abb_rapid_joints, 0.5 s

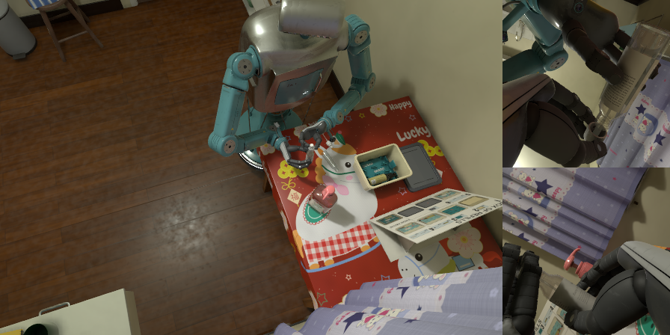R joints 58 35 -117 110 -74 -92 -140, 437 -73 843, 56 76 33, 81 -59 -3, 25, tips 16 25 124, 21 65 126, 4 66 125. L joints 26 25 -58 117 -23 6 -63, 428 -77 926, 78 -45 44, 44 89 13, 17, tips 16 -28 125, 21 -62 126, 4 -58 125. Torso joints 210. Base. Camera 834 -537 2061, -34 17 -93, 39 92 3
T_ROB_R: MoveAbsJ [58.1,35.0,-117.3,110.3,-74.5,-92.2,-139.9], vmax, fine, tool0;
T_ROB_R: g_MoveTo 25.1;
T_ROB_R: Set_thumb [15.9,25.4,124.4];
T_ROB_R: Set_index [21.5,65.2,125.8];
T_ROB_R: Set_middle [3.8,65.8,125.3];
T_ROB_L: MoveAbsJ [26.3,25.2,-57.6,117.4,-22.7,6.2,-62.9], vmax, fine, tool0;
T_ROB_L: g_MoveTo 16.6;
T_ROB_L: Set_thumb [15.5,-28.2,124.7];
T_ROB_L: Set_index [21.4,-62.0,125.7];
T_ROB_L: Set_middle [3.8,-57.8,125.2];
Set_torso [209.5];
Set_base [0.0,0.0,0.0];

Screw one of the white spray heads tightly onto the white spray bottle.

T_ROB_R: g_MoveTo 10.0;
T_ROB_R: Set_thumb [17.7,45.2,118.8];
T_ROB_R: Set_index [19.9,51.4,121.6];
T_ROB_R: Set_middle [4.0,60.2,123.3];
T_ROB_L: MoveAbsJ [25.4,25.1,-56.9,116.2,-22.8,7.8,-63.3], vmax, fine, tool0;
T_ROB_L: g_MoveTo 1.7;
T_ROB_L: Set_thumb [15.3,-42.1,120.8];
T_ROB_L: Set_index [21.3,-54.9,123.6];
T_ROB_L: Set_middle [4.3,-51.3,122.4];
Set_base [-0.1,-0.1,0.0];
